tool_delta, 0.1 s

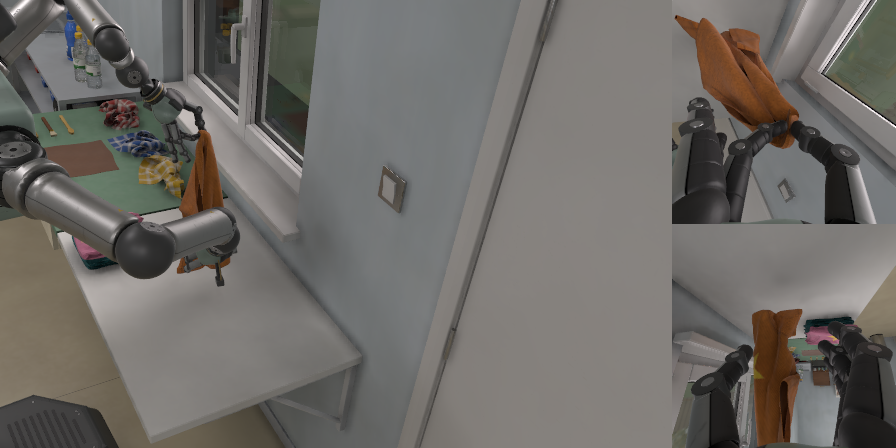R -202 1045 1360, -23 74 63, -92 5 -39, 78, tips 0 -47 148, 23 58 149, 0 49 150, -23 57 149. L -267 795 1556, 63 74 24, 41 -58 71, 1, tips 0 16 144, 23 -87 141, 0 -3 146, -23 -78 145. Base. Camera 2049, 7 55 83, 99 -12 0

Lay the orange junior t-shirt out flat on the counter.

R500500500500500500548t500471497i500543482m500525497r500544481 L500500500500500500499t500476488i500498499m500535473r500500500 B500500500
